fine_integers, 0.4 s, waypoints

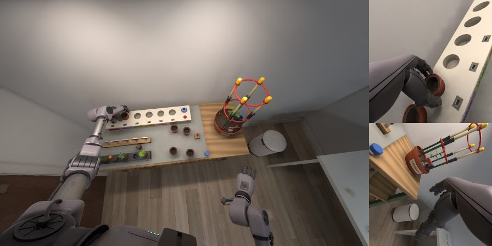R 281 -314 171, 24 -51 -83, 97 11 21, 96, tips 15 -12 123, 26 105 124, 5 106 125, -16 106 122, -40 102 103. L 517 550 100, 1 4 -100, -98 17 0, 66, tips 15 -6 125, 24 -87 125, 5 -87 126, -14 -85 122, -37 -87 109. Base. Camera 217 14 924, 39 9 -92, 23 -97 0
28072,-31362,17073,17714,18635,-2867,9600,1501,-1206,12306,2592,10542,12444,500,10633,12532,-1610,10618,12174,-3972,10202,10318,51650,54975,10007,-19986,23834,316,6554,1492,-644,12459,2412,-8661,12523,500,-8734,12555,-1420,-8522,12188,-3651,-8729,10933,0,0,0

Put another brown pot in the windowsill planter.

28068,-31379,17091,17713,18636,-2868,9600,1499,-1201,12307,2591,10539,12445,500,10631,12533,-1610,10615,12175,-3972,10200,10320,51231,54451,12510,-20135,23697,320,6634,1502,-609,12456,2436,-8738,12522,500,-8721,12555,-1428,-8814,12185,-3650,-8826,10933,-17,-6,1
